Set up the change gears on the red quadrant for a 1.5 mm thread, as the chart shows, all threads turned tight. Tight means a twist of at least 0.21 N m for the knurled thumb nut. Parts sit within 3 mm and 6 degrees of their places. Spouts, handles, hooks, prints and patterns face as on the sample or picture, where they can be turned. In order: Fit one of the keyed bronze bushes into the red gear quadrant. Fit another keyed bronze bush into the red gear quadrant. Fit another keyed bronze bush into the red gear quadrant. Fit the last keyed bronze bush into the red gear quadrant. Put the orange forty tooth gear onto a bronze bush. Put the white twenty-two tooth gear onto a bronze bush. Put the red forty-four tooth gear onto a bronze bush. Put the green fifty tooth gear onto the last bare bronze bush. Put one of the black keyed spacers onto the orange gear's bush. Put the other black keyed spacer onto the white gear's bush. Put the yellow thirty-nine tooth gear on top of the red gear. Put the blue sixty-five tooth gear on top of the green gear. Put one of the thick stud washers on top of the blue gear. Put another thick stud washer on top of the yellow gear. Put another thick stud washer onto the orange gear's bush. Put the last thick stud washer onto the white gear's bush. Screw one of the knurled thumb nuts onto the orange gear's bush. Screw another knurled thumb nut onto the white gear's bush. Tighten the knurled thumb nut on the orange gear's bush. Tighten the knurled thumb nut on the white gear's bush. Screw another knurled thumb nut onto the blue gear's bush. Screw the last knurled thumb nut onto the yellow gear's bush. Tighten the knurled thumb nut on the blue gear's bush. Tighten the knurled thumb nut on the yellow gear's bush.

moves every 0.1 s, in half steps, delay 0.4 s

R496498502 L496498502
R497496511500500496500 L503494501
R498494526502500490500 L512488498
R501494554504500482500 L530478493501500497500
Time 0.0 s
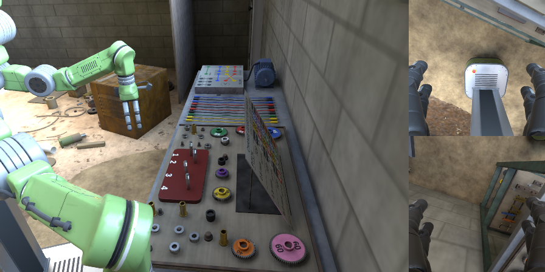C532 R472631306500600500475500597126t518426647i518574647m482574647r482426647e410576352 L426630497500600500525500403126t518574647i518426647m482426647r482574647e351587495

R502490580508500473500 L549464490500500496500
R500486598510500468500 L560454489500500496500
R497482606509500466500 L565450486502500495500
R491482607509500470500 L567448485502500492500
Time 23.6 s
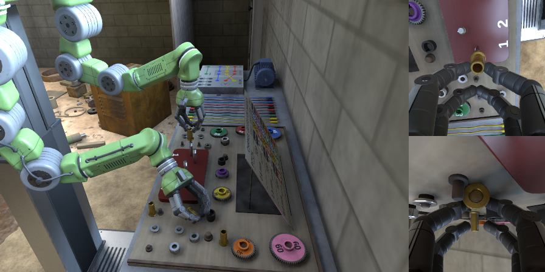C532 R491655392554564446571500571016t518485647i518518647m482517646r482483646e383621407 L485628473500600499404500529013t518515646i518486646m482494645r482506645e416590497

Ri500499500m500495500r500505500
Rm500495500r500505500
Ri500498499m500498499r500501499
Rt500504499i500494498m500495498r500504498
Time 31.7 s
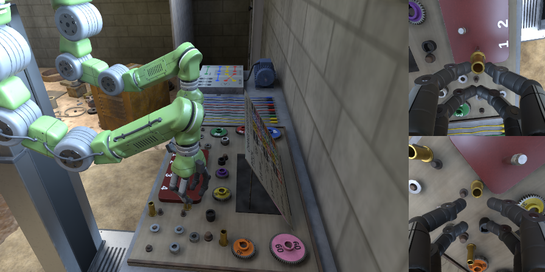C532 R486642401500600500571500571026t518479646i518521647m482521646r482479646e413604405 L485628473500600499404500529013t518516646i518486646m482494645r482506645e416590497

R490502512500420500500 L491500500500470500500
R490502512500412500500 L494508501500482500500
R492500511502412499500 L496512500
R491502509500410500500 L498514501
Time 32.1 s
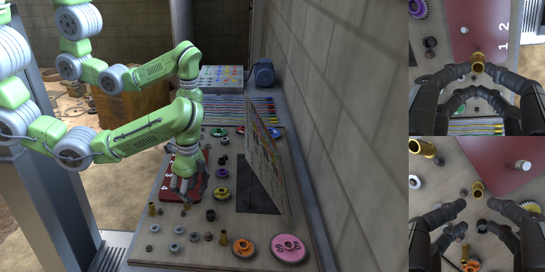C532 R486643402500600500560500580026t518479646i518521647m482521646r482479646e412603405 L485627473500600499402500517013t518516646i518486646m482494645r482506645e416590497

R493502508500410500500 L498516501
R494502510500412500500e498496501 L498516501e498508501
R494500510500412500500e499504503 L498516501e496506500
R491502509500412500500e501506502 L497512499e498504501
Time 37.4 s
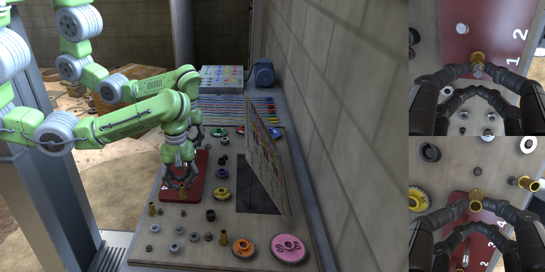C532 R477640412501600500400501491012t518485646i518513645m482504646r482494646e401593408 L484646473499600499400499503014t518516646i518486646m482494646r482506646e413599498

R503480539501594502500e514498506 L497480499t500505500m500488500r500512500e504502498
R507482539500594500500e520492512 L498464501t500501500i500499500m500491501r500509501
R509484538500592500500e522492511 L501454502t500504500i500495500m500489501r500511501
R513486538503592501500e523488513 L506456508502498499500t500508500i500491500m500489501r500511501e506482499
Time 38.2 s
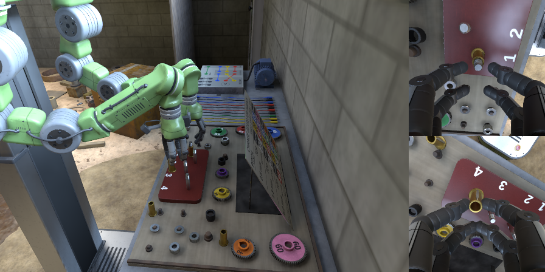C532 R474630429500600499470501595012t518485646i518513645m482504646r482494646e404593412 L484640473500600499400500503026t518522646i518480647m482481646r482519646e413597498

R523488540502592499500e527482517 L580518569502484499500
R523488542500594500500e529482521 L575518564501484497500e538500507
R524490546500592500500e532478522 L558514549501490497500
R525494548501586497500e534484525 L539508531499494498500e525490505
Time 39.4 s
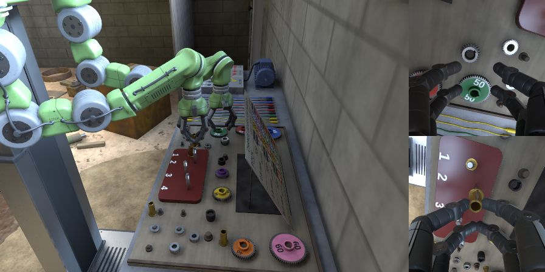C532 R488627453500600500599500515012t518485646i518513645m482504646r482494646e420585423 L513643497500600499401500486041t518529646i518472647m482472647r482528647e437594502

R497512499
hold
hold
hold
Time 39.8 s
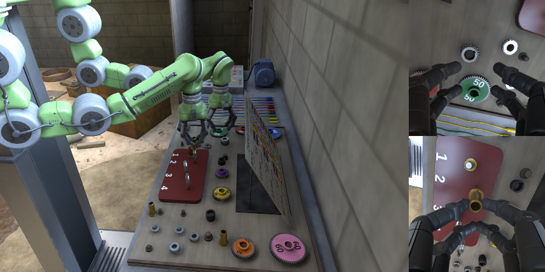C532 R488631453500600500599500514012t518485646i518513645m482504646r482494646e419588423 L513643497500600500401500486041t518529646i518472647m482472647r482528647e437594502

hold
R497512499
R497528499
R499542498
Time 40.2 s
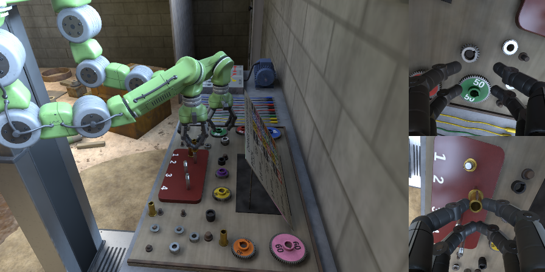C532 R488633453500600500599500514012t518485646i518513645m482504646r482494646e419589423 L513643497500600500401500486041t518529646i518472647m482472647r482528647e437594502

R499550498
R497546499
R497536499t500512495i500485494m500483491r500516492
R498520501t500504499i500495499m500494498r500506498
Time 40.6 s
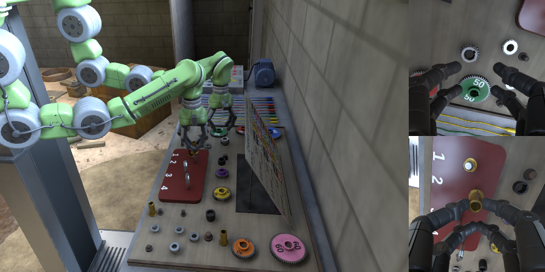C532 R488636453500600500599500514012t518485645i518513645m482504646r482494646e419591423 L513643497500600500401500486041t518529646i518472647m482472647r482528647e437594502

R498508501t500499500i500501500m500501500r500499500
R497500499t500499500m500501500r500499500
Rt500499499i500502499m500502499r500498499
Rt500498500i500502500
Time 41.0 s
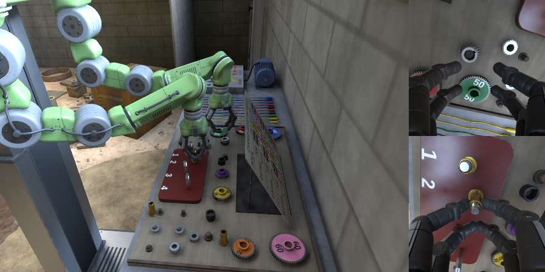C532 R488646453500600500599500514012t518485646i518513645m482504646r482494646e418596423 L513643497500600500401500486041t518529646i518472647m482472647r482528647e437594502

R497496499t500494500i500506500m500507500r500493500
R497480499t500493501m500512501r500489501
R497464499t500497501i500503501r500491501
R500454496t500496500i500504500m500511500r500491500
R501452486t500499500i500503501
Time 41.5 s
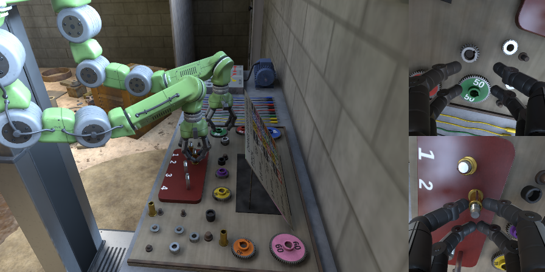C532 R488647453500600500599500514017t518482646i518515645m482507646r482491646e418597423 L513643497500600500401500486041t518529646i518472647m482472647r482528647e437594502

R508466455500502500500t500501500m500505500r500496500
R514486424500504500500 L499498498
R519498404500506500500
R521504394498506501500
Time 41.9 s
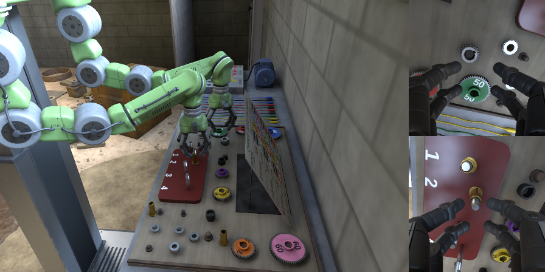C532 R488641453500600500599500514028t518476647i518520646m482518647r482481647e418594423 L513643497500600500401500486041t518529646i518472647m482472647r482528647e437594502

R522508391498506501500
R522510393500506500500
R522508393499508498500
R522508393497508499500
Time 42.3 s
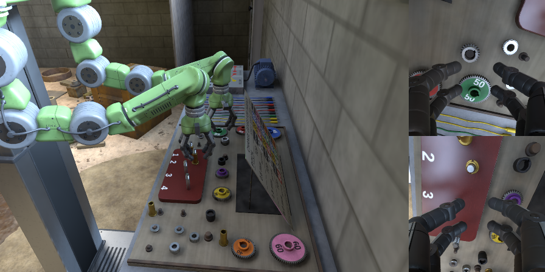C532 R491636439500600501599499511029t518477646i518523647m482523647r482477646e419592418 L513643497500600500401500486041t518529646i518472647m482472647r482528647e437594502

R522510393497508499500
R521510394500508500500
R522508391500508500500
R522506393499506498500e530482459
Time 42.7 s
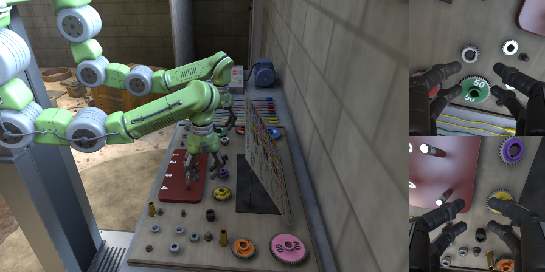C532 R496638418500600501600500507029t518477646i518523647m482523647r482477646e421593410 L513643497500600500401500486041t518529646i518472647m482472647r482528647e437594502

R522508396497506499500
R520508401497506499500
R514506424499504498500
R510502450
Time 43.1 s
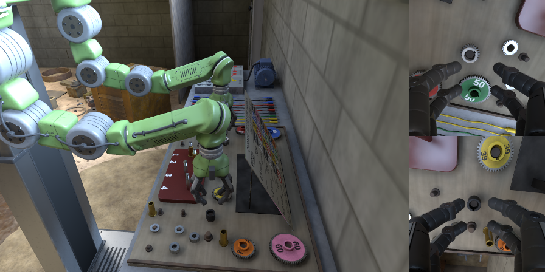C532 R502641392500600501600500500029t518477646i518523647m482523647r482477646e427592401 L513643497500600500401500486041t518529646i518472647m482472647r482528647e437594502

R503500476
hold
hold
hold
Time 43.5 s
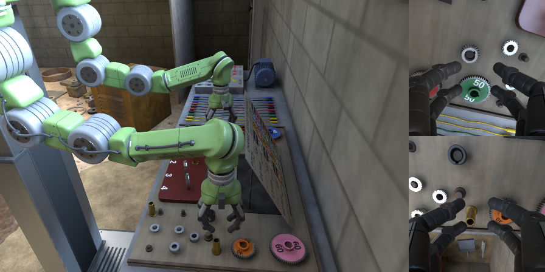C532 R507643372500600501600500497029t518477646i518523647m482523647r482477646e433588392 L513643497500600500401500485041t518529646i518472647m482472647r482528647e437593502

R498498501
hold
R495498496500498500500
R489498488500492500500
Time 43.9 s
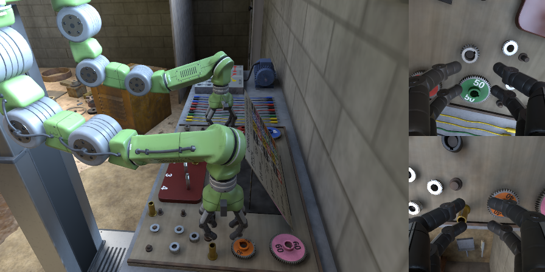C532 R507643369500600501600500497029t518477646i518523647m482523647r482477646e433588391 L513643497500600500401500486041t518529646i518472647m482472647r482528647e437593502

R481498474500482500500
R473498462500468500500
R472498460500466500500
R477498469500476500500
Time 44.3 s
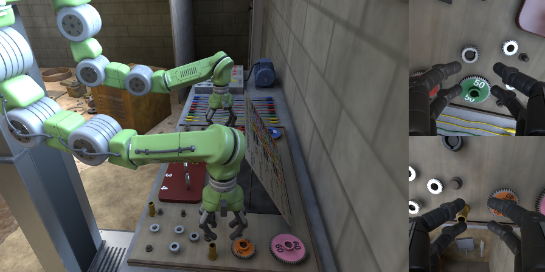C532 R507643368500600500600500498029t518477646i518523647m482523647r482477646e433588391 L513643497500600500401500486041t518529646i518472647m482472647r482528647e437593502

R485498481498486501500
hold
hold
hold
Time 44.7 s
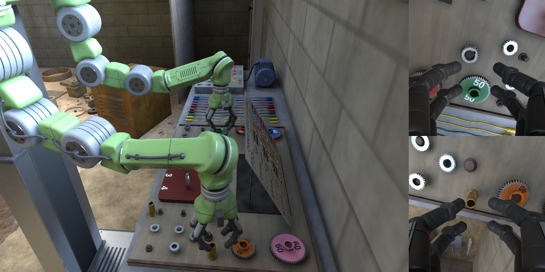C532 R502643360500600501598500519029t518477647i518523647m482523647r482477646e430588388 L513643497500600500401500486041t518529646i518472647m482472647r482528647e437593502

hold
R497514499
R497530499t500503500i500497500m500497500r500502500
R497536499t500505500i500494500m500495500r500505500
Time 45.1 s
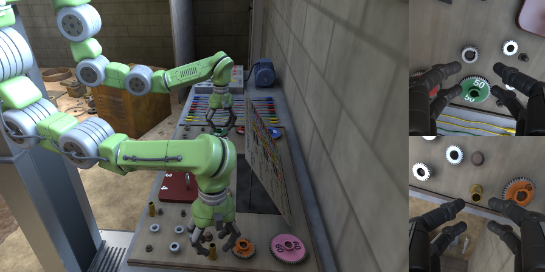C532 R501643359500600500597500523029t518477647i518523647m482523647r482477646e430588387 L513643497500600500401500485041t518529646i518472647m482472647r482528647e437593502

R498530501m500495500
R498518501t500505500i500494500m500494500r500505500
Rt500505500i500494500m500494500r500505500
Rt500505500i500494500m500494500r500505500
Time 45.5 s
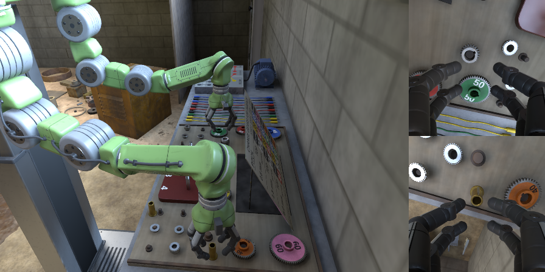C532 R501647358499600500597501523027t518479647i518522647m482522647r482478646e430589387 L513643497500600500401500486041t518529646i518472647m482472647r482528647e437593502

Rt500499500i500499500m500494500r500505500
Rt500499500m500494500r500505500
Rm500494500r500505500
Ri500499499m500494500r500505500
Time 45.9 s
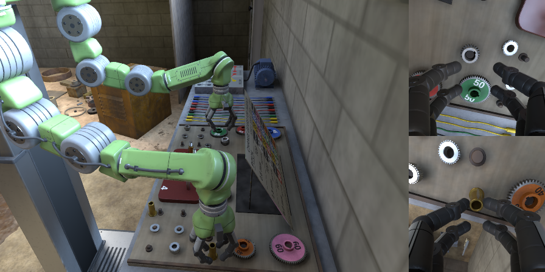C532 R501651358500600500597500522015t518484647i518516647m482515647r482484646e430591387 L513643497500600500401500486041t518529646i518472647m482472647r482528647e437593502

Rr500505500
Rr500505500
Rt500504498i500495498m500495497r500504498
Rt500510496i500486495m500486493r500512494
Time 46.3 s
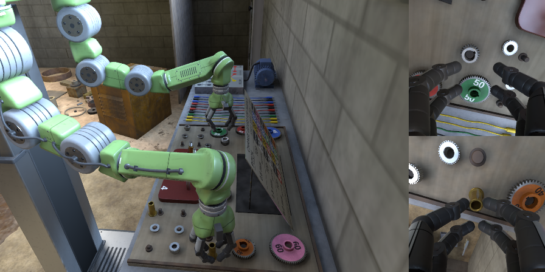C532 R501651358500600500597500522016t518483647i518516647m482508647r482490647e430591387 L513643497500600500401500486041t518529646i518472647m482472647r482528647e437593502

Rt500516493i500478490m500479488r500519489
Rt500516493i500476489m500477487r500521488
R498496501
R498484501
R498470501
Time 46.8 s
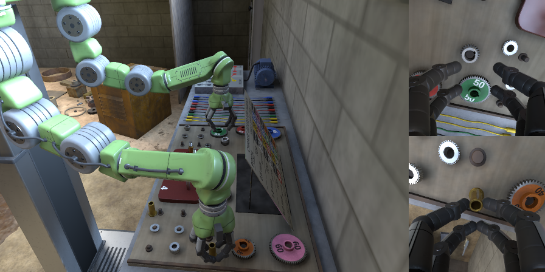C532 R501651358500600500597500522014t518484646i518514647m482505646r482493646e429591387 L513643497500600500401500486041t518529646i518472647m482472647r482528647e437593502

R496464502
R496466502
R498478501
hold
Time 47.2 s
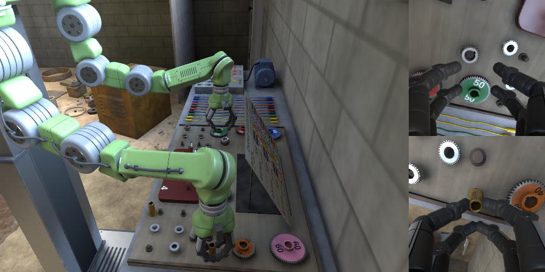C532 R501650358500600500597500522012t518485646i518513646m482504646r482494646e430591387 L513643497500600500401500486041t518529646i518472647m482472647r482528647e437593502

hold
hold
R493492517500494500500
R489486540500486500500
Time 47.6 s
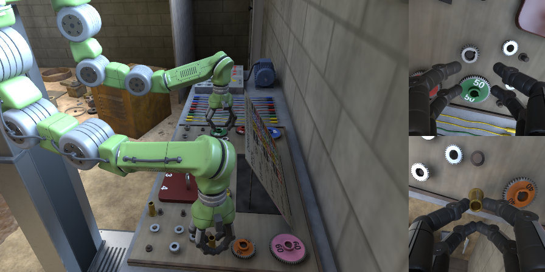C532 R501643359500600500597500522012t518485646i518513646m482504646r482494646e430588387 L513643497500600500401500486041t518529646i518472647m482472647r482528647e437593502

R482478568502472499500
R476470592500456500500e468494542 Le504502500
R474466604500442500500
R474466609500436500500
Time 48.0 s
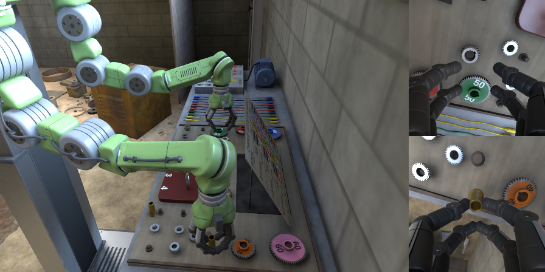C532 R501643360500600500597500524012t518485646i518513646m482504646r482494646e429588388 L513643497500600500401500486041t518529646i518472647m482472647r482528647e437593502

R474468609501430502500
R475468606501428502500
R474468604501430502500
R474468604501434502500e483492532
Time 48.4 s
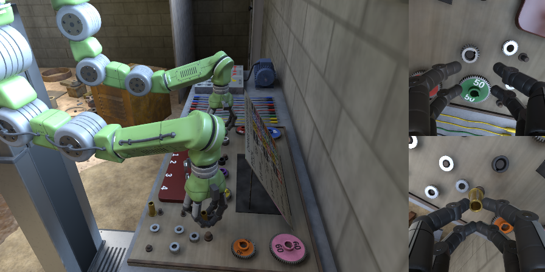C532 R497637377501600500586500552012t518485646i518513646m482504646r482494646e423588396 L513642497500600500401500485041t518529646i518472647m482472647r482528647e437594502

R476472599501442502500e490502528
R479478588501454502500e493504526
R482488568503468501500
R487502548503480501500
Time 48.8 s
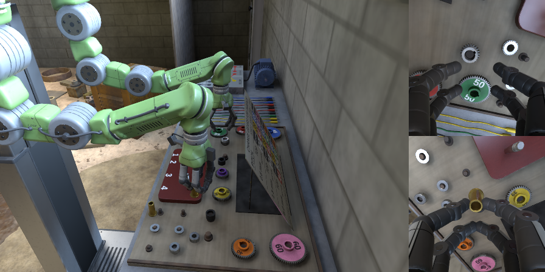C532 R492631400501600499549500587012t518485646i518513646m482504646r482494646e416585405 L513643497500600500401500486041t518529646i518472647m482472647r482528647e437594502

R493510524
R495514507500498500500
R497516499
R499516498
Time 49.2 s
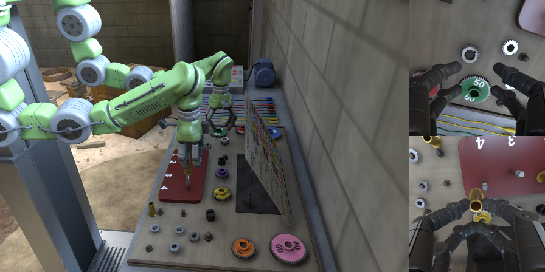C532 R487626418500600500516500599012t518485646i518513646m482504646r482494646e413585410 L513643497500600500401500485041t518529646i518472647m482472647r482528647e437594502

R497516499
R497518499
R497512499
hold
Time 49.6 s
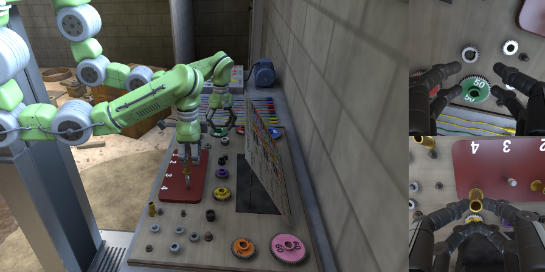C532 R487629422500600500512500599012t518485646i518513646m482504646r482494646e413587411 L513643497500600500401500486041t518529646i518472647m482472647r482528647e437594502

hold
R498512501
R498528501
R497544499e497518499
